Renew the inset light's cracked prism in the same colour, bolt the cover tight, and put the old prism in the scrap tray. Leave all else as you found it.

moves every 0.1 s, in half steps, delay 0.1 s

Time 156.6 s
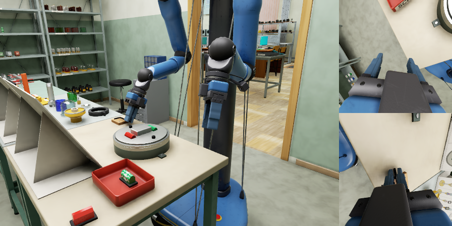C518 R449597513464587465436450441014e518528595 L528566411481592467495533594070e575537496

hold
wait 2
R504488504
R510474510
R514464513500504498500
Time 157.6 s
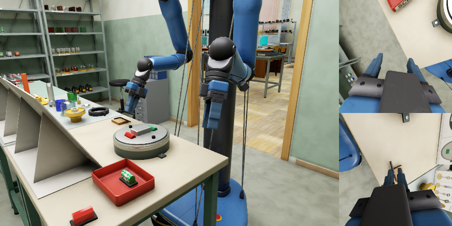C518 R449584516467589469430454445019e520527596 L528566411481592467495533594070e575537496

R427452481507518486540
R435464481504514488529
R452476488502508494500
R476488495502504498500
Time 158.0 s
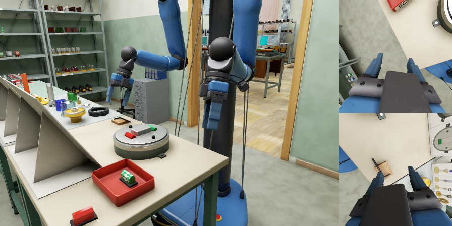C518 R435574512472593475420463453070e512534580 L527566410481592467495533594070e575537496

R494494500
hold
R500498500500500500500
hold
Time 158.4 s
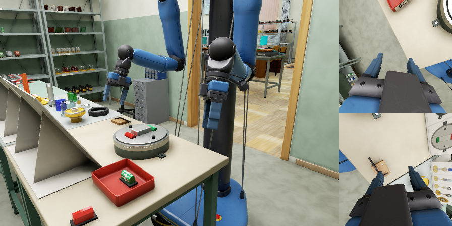C518 R433573512472593476419464453070e509535577 L528566411481592467495533594070e575537496

hold
hold
hold
hold
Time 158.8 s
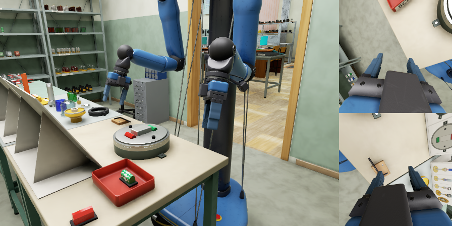C518 R433573512472593476419464453070e509535577 L527566410481592467495533594070e575537496

hold
hold
hold
hold
